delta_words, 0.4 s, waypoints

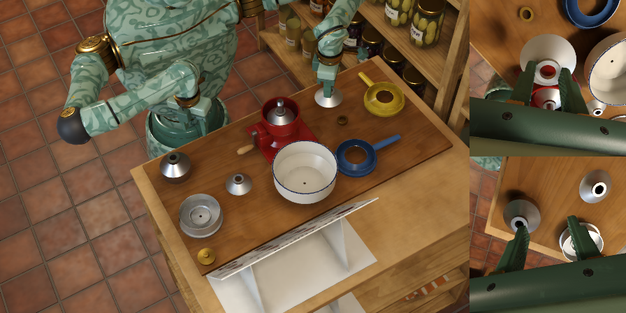R -222 1325 1064, 2 100 -1, 92 -2 -39, 50. L 154 1310 1170, 2 100 0, -28 0 -96, 30. Base. Camera 1533, -7 81 59, 100 8 0

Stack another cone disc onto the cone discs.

R left 54 down 14 near 23 cw 8 L left 112 up 18 away 1 tipleft 1 close 10 B500500500
